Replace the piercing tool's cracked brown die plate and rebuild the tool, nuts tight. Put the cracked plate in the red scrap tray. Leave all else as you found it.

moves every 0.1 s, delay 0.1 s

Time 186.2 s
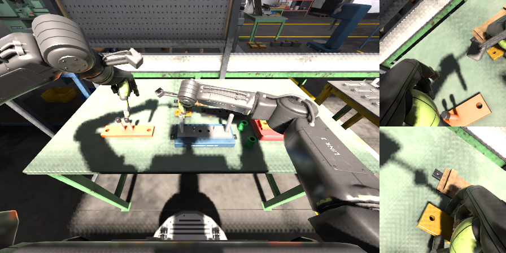C548 R491605366489599501504499600022t517521607i517571608m506545563r490542556l478542551e568559311 L452565337500600500499500400070t515512623i515399625m506456574r490460566l479461560e383537283 E500548

R500504499
R500504499
R501504498
R501504498
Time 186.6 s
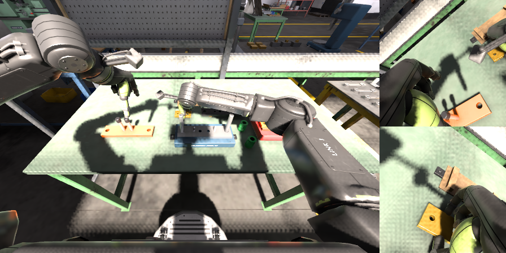C548 R491608366489599501504499600022t517521607i517571608m506545563r490542556l478542551e567560311 L452565337500600500499500400070t515512623i515399625m506456574r490460566l479461560e383537283 E500548

R501504499
R501498499
hold
hold
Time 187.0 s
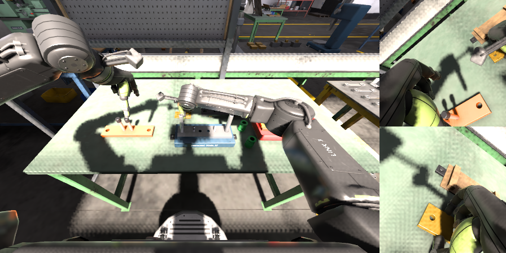C548 R491608366489599501504499600022t517521607i517571608m506545563r490542556l478542551e567560311 L452565337500600500499500400070t515512623i515399625m506456574r490460566l479461560e383537283 E500548

hold
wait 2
R501499499t499508497i501491497r500501499 Lt500498501i500501501
R501500499t500504499i501496499 Lt500489501i500511500
Rt500499500i500501500r500499500 Lt500488501
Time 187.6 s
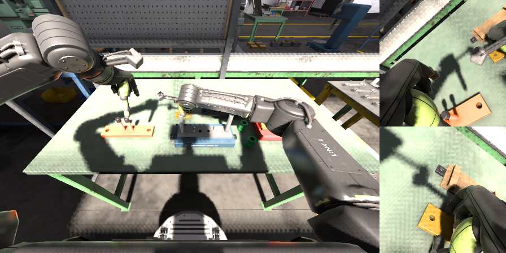C548 R491609366489599501504499600022t517521606i517572608m506545563r490543556l478542551e567560311 L452565337500600500499500400068t515511623i515400625m506456574r490460566l479461560e383537283 E500548

R501499499t500497500i500502500r500499500 Lt500487501i500510495
R501498499t498495501i499504500 Li500511485
R501496499t498494502i499506500m500499504r500500503l500499502 Li501510484
R501486499t499496501m500500506r500499504l500499503 Lt500500497i500503492
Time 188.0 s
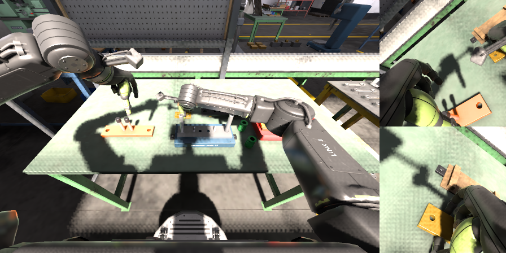C548 R491608366489599501504499600027t516517607i516575608m506545563r490542556l478541551e567560311 L452565337500600500499500400043t515496626i515418616m506456574r490460566l479461560e383537283 E500548

R502474499t501499500m500500506r500499507l501497504 Lt501496493i501501495
R505461499500500500500t501500499m500500506l501499505 Lt501490486i500501498
R511454498m500499505r500499504 Lt501488490i500503500
R527460495r500500502l500501503e523479495 Lt500489500i501509497m500500498r500500498l500500498
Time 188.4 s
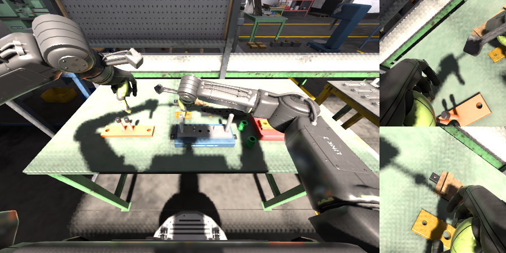C548 R492596366489599501504499600031t516515607i516579608m506544571r490541563l479539557e569553311 L452565337500600500499500400034t516488615i516421608m506456574r490460566l479461560e383537283 E500548

R543474492m500500502r500500502l500500502e539485490 Lt499502500i500500499m500500501r500499500l500501500
R552487490499500500500 Lt500501494i500498499m500500501r500500501l500500501
R555495489 L503499500t500502492i499495501m500500501r500500501l500500501
R555499489 L510504506
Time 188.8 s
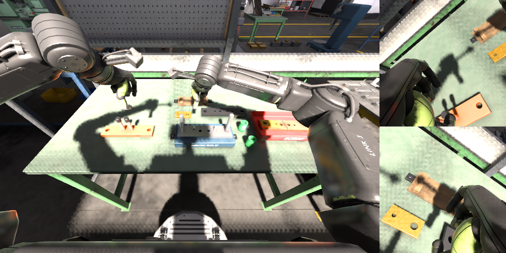C548 R511586362489599501504500600031t516515607i516579608m506544574r490540566l478539559e588550305 L452565337500600500499500400030t516485611i516423608m506456575r490460566l479461560e383537284 E500548

R554499489 L519510514500500499500t500500497
R554500489e542500472 L529515522500501498500t500500499
R554500489 L537519527500501497500
R555498489 L541521530500500496500
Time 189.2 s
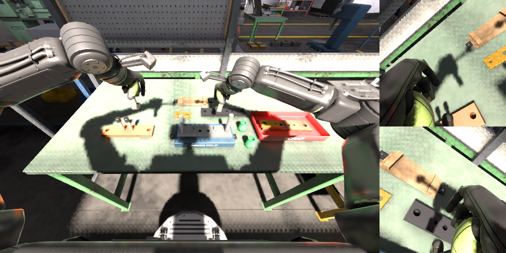C548 R534586358489599501504500600031t516515607i516579608m506544574r490540566l478539559e607551292 L462570344502600500498500400031t516485607i516422608m506456574r490460566l478461560e392539293 E500548

R555499488 L541521530501500497500
R554499488500499499500 L540521530501501497500e534508525
R553498488 L539523529501501496500
R553498489 L535528527
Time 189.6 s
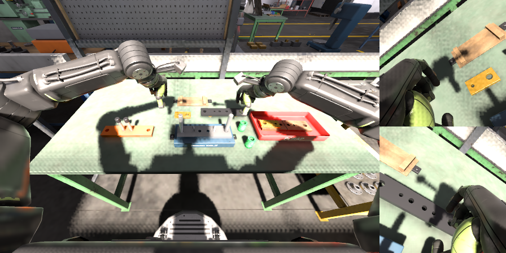C548 R558586352490599501503500600031t516515607i516579608m506544574r490540566l478539559e621552275 L480580357507600499497499400031t516485608i516422608m506456574r490460566l478461560e406543304 E500548

R553499489499500500500 L529533523501500497500
R553501489e518498464 L518532514
R550503489e514497465 L507527506
R536508491 L501515501
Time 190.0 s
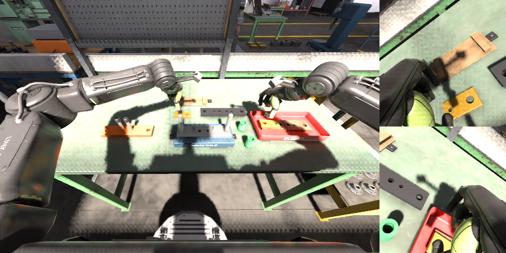C548 R581587348490599500503501600031t516515607i516579608m506544574r490540566l478539559e628552258 L491594366510599499497500400031t516485608i516422608m506456574r490460566l478461560e414551309 E500548

R520513494
R509510497
hold
hold
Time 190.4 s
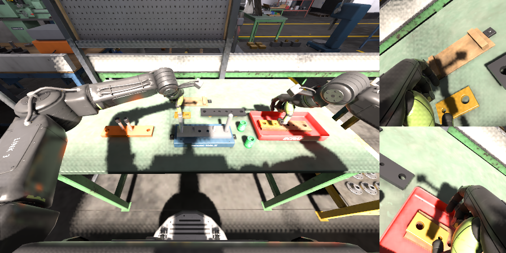C548 R590591346490599500503500600031t516515607i516579608m506544574r490540566l478539559e630553254 L491597366510599500497500400031t516485608i516422608m506456574r490460566l478461560e414552309 E500548

hold
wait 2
R497499499
R496499499
hold
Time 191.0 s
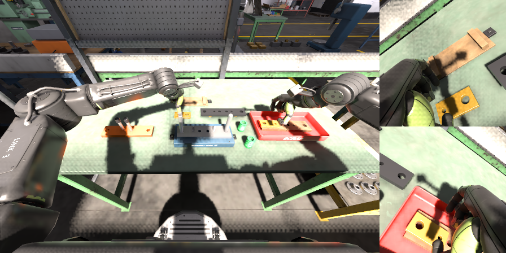C548 R589591346490599500503500600031t516515607i516579608m506544574r490540566l478539559e629553255 L491597366510599500497500400031t516485608i516422608m506456574r490460566l478461560e414552309 E500548

hold
L500508499500501500500
L500518499500502500500
L500522499
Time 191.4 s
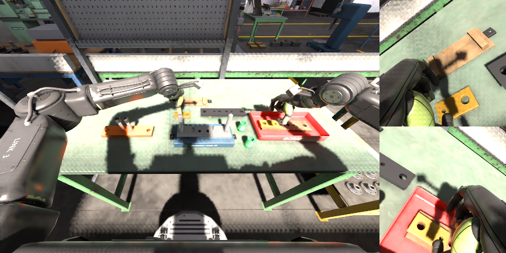C548 R589591346490599500503500600031t516515607i516579608m506544574r490540566l478539559e629553255 L491599366510599500496500400031t516485608i516422608m506456574r490460566l478461560e414554309 E500548

L499519499
L499510499
R499498499 L499503499
hold
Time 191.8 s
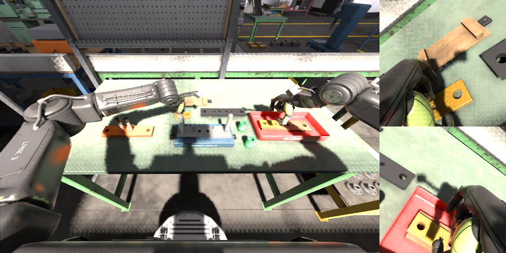C548 R589592346490599500503500600031t516515607i516579608m506544574r490540566l478539559e629553255 L491606366510599500495500400031t516485608i516422608m506456574r490460566l478461560e414557309 E500548

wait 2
L499500499
L499502499
L499503499
L499503499
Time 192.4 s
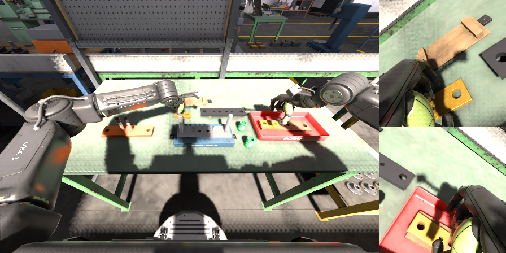C548 R589591346490599500503500600031t516515607i516579608m506544574r490540566l478539559e629553255 L491607366510599500495500400031t516485608i516422608m506456574r490460566l478461560e414558309 E500548

L500503499
L500503499
L499503499
L499503499e500499500
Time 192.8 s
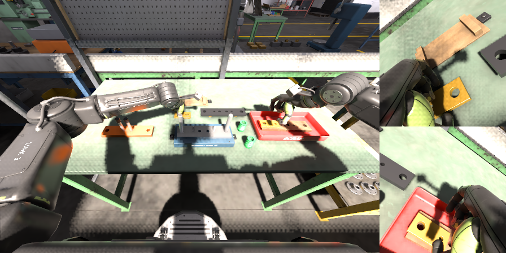C548 R589591346490599500503500600031t516515607i516579608m506544574r490540566l478539559e629553255 L492609366510599500495500400031t516485608i516422608m506456574r490460566l478461560e415558309 E500548

L499503499
L499503499
L499499499
hold
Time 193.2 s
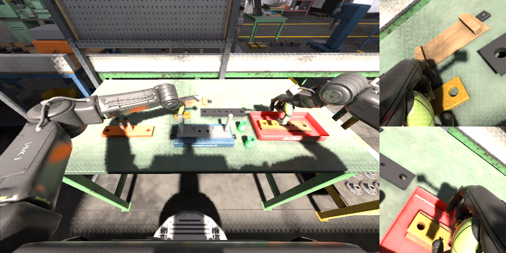C548 R589591346490599500503500600031t516515607i516579608m506544574r490540566l478539559e629553255 L492609366511599500495500400030t516484607i516422608m506456574r490460566l478461560e415558309 E500548

L499499500
hold
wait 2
Lt501497499i501505500
Lt501496499
